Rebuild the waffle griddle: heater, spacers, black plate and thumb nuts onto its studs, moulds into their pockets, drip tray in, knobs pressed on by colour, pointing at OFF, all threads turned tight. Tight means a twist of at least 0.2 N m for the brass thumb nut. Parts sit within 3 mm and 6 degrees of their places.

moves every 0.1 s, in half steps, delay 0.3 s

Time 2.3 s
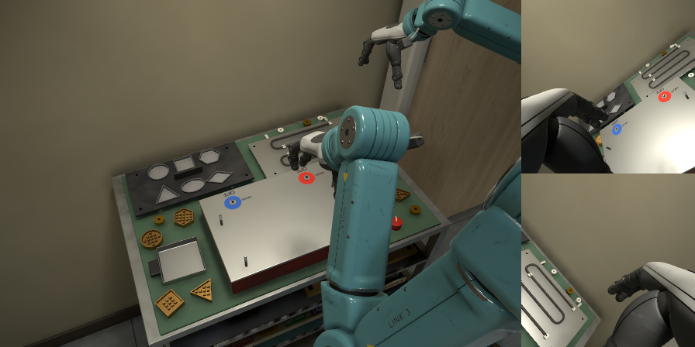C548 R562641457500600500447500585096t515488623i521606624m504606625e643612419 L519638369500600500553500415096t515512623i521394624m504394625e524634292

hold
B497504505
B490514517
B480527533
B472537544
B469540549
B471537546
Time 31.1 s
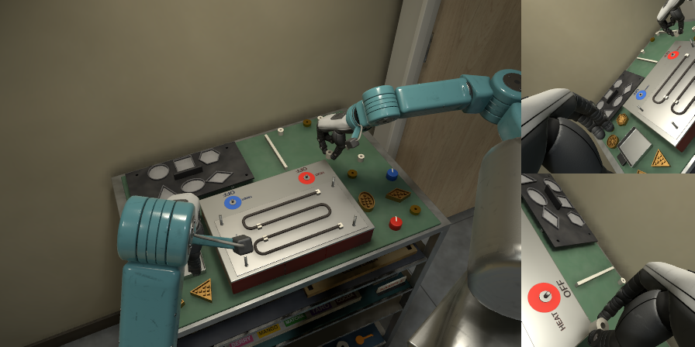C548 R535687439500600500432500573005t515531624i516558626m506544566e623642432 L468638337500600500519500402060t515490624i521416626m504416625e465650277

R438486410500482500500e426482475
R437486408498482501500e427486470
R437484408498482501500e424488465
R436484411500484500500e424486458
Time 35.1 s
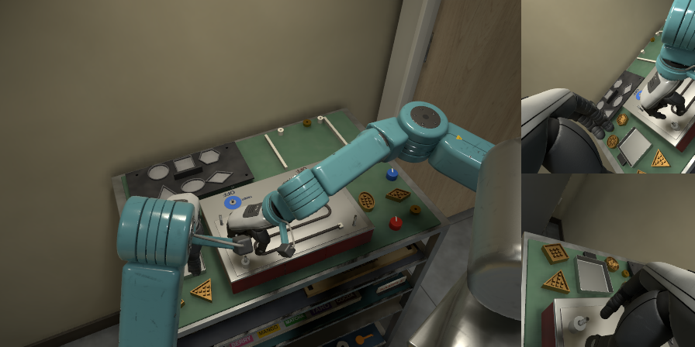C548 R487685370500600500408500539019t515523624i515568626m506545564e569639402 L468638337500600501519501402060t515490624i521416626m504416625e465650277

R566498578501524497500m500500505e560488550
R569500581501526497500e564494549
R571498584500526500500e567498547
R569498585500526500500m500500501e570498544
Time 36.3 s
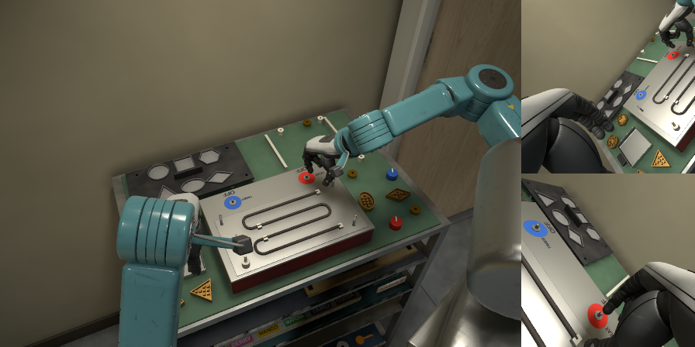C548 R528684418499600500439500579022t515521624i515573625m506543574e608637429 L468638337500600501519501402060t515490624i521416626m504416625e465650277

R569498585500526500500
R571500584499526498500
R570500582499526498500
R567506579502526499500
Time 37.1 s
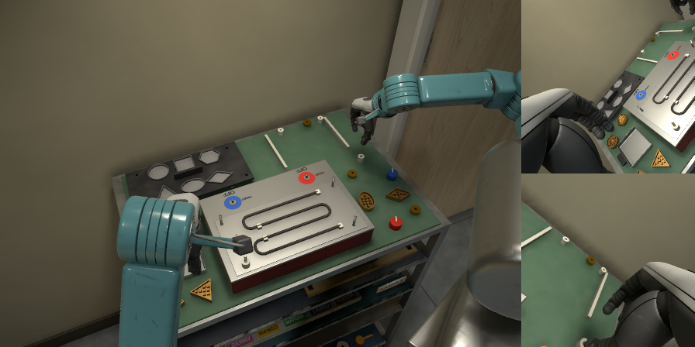C548 R557684453500600500474500597022t515521624i515573625m506543574e636641432 L468638337500600501519501402060t515490624i521416626m504416625e465650277

R501572502502516499500
R500552500
R500526500500502500500
hold
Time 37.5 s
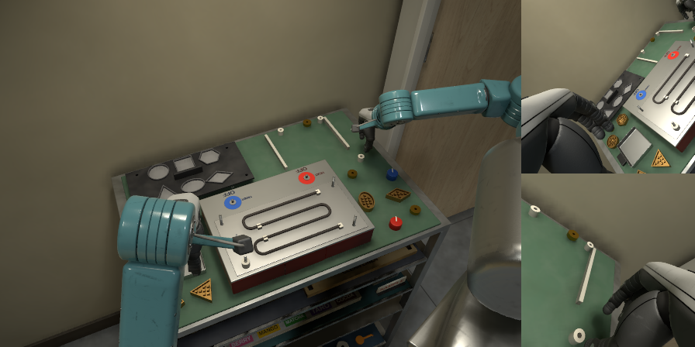C548 R562700459500600500494500600022t515521624i515573625m506543574e638645432 L468638337500600500519500402060t515490624i521416626m504416625e465650277

hold
hold
R498514501t500505500i500496500
R496528500
R497532499i500496500
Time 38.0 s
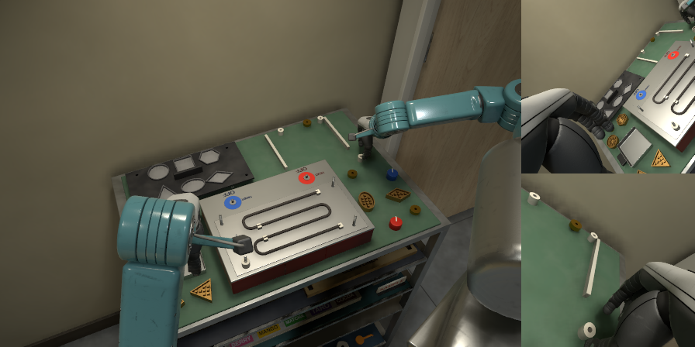C548 R562705459500600500496500600022t515521624i515573625m506543574e636648433 L468638337500600500519500402060t515490624i521416626m504416625e465650277

R500526500501500502500t500504500i500496500
R500518500t500504500i500496500
R500508500i500496500
R500502500t499504500i500496500
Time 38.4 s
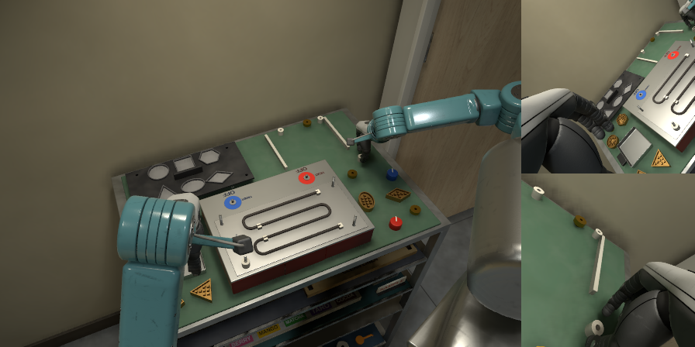C548 R561709459500600500495500600016t516526624i515569625m506543574e636650433 L468638337500600500519500402060t515490624i521416626m504416625e465650277

Rt499504500i500496500
Rt499504500i500496500
Rt500504500i500495500
Rt500504500i500495500
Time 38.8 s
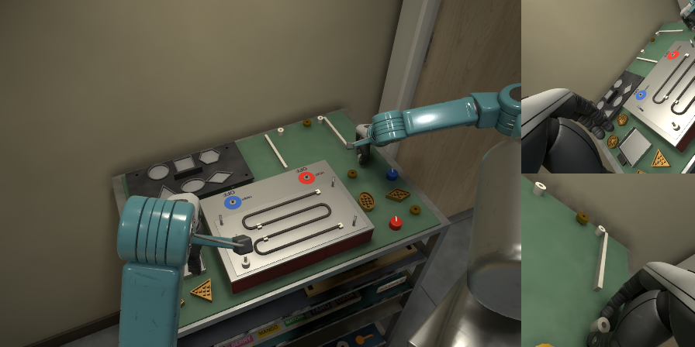C548 R561712459500600500495500600010t516529624i515566625m506543574e636651433 L468638337500600500519500402060t515490624i521416626m504416625e465650277

Rt500502499i500498499
Rt501506498i501495498m500500498
Rt501509497i501492497m500500497
hold
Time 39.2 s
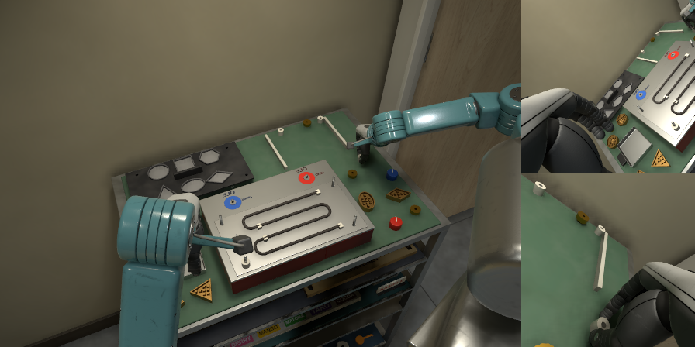C548 R562712459500600500495500600005t515533625i515561626m506543574e636651433 L468638337500600500519500402060t515490624i521416626m504416625e465650277

Ri501492498m500500497
Rm500500497
Rm500500497
Rm500500497
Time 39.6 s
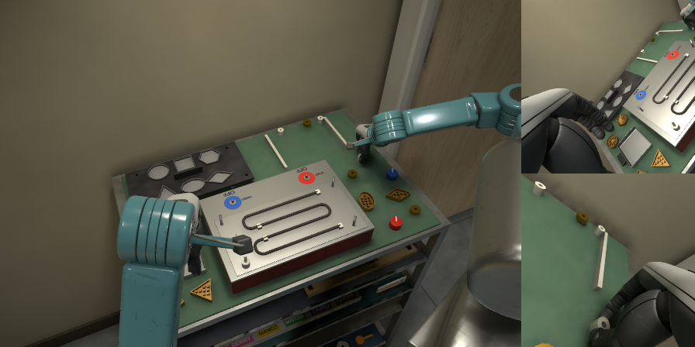C548 R562712459500600500495500600004t515534624i515561625m507544571e636651433 L468638337500600500519500402060t515490624i521416626m504416625e465650277

R500498500
R500480500m500500497
R499458496500498500500
R495444481500492500500m500500497
R490442463500486500500e506470498
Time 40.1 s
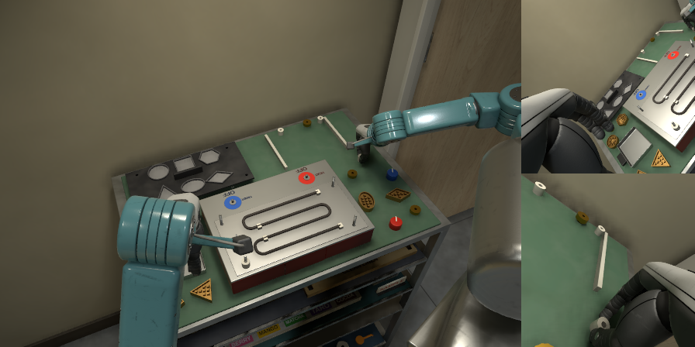C548 R562711459500600500495500600004t515534624i515561625m507544568e636651433 L468638337500600500519500402060t515490624i521416626m504416625e465650277

R487450443500484500500m500501497
R483460427499484498500
R478464414499484498500
R474464405500482500500
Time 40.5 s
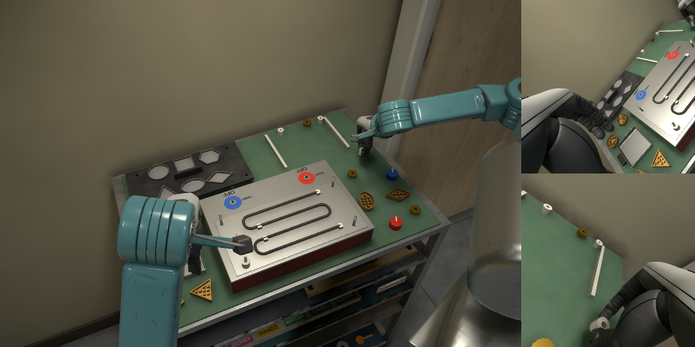C548 R560700454499600500488499599004t515534624i515561625m507544565e637647432 L468638337500600500519500402060t515490624i521416626m504416625e465650277

R474462399500480500500e465472498
R475460396497480499500
R475460396497480499500
R473462397500482500500
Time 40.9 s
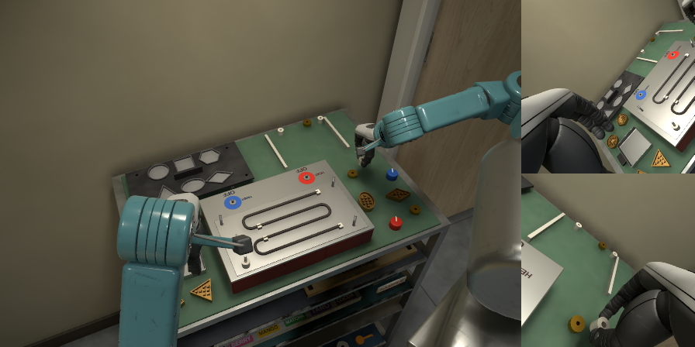C548 R556692435500600501476499597004t515534624i515561625m507545563e633643432 L468638337500600500519500402060t515490624i521416626m504416625e465650277

R474462399500482500500
R475464402497482499500e441448480
R479470418497484499500e450442476
R482478432500486500500e456454474
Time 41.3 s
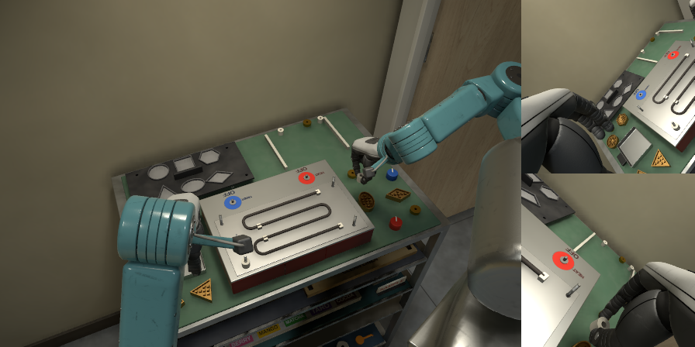C548 R551685416500600501464499593004t515534624i515561625m507545563e622637431 L468638337500600500519500402060t515490624i521416626m504416625e465650277

R484490442500488500500
R487502449498488501500
R493520466497488499500
R496530484500490500500
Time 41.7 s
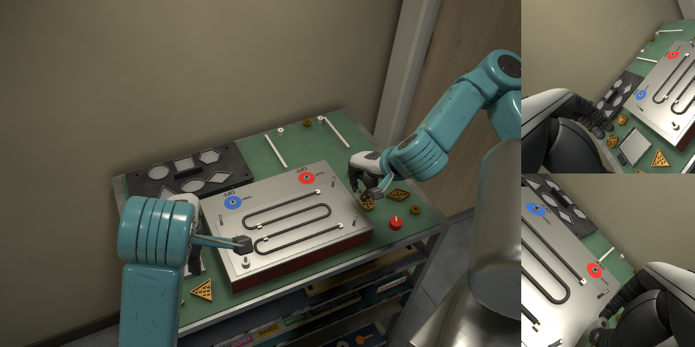C548 R546678397500600501452499588004t515534624i515561625m507545563e611627427 L468638337500600500519500402060t515490624i521416626m504416625e465650277

R499524496
hold
hold
hold
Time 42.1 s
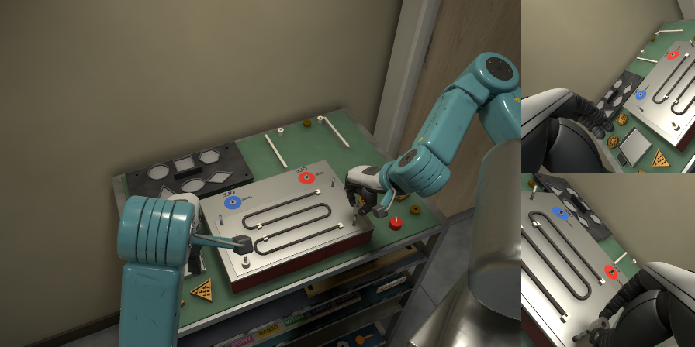C548 R545682390500600500446500584004t515534624i515561625m507545563e605627425 L468638337500600500519500402060t515490624i521416626m504416625e465650277

R498510501497500499500
R498522501
R501532502
R502538499
R500540500
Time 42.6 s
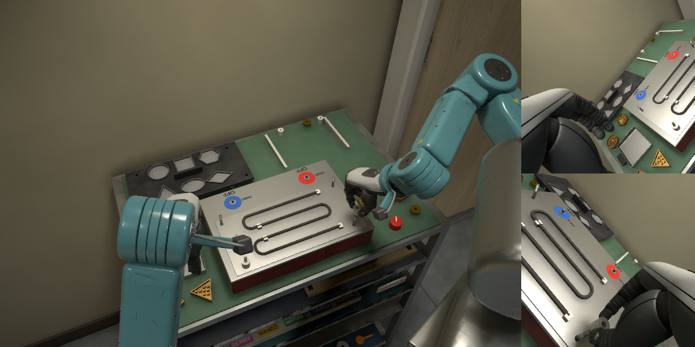C548 R545683390500600500446500584004t515534624i515561625m507545563e605629425 L468638337500600501519500402060t515490624i521416626m504416625e465650277

R500538500
R500524500
hold
hold
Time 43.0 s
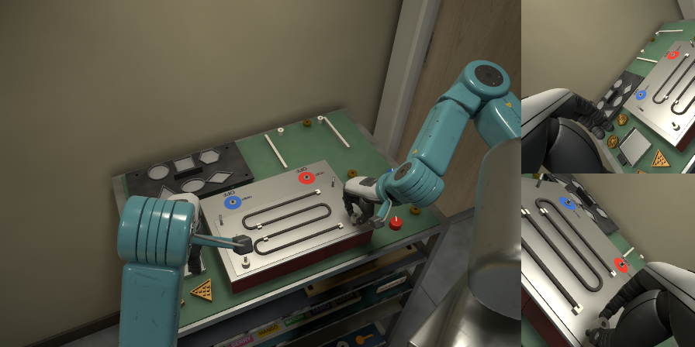C548 R545691390500600499446501584004t515534624i515561625m507545563e604633426 L468638337500600500519500402060t515490624i521416626m504416625e465650277

hold
R500502500t500504499i500496499
Rt500501500i500499500
R500502500t500499500i500501500
R500498500t500498500i500502500
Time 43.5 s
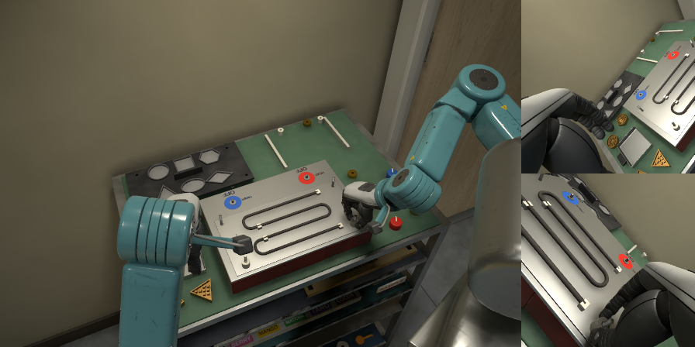C548 R545694390500600499446501584004t515534624i515561625m507545563e603635427 L468638337500600500519500402060t515490624i521416626m504416625e465650277

R500484500t500498500i500502500
R500464500t500497500i500503500e506472493
R500444500t500496500i500503500m500500502
R500432500501500502500i500503500
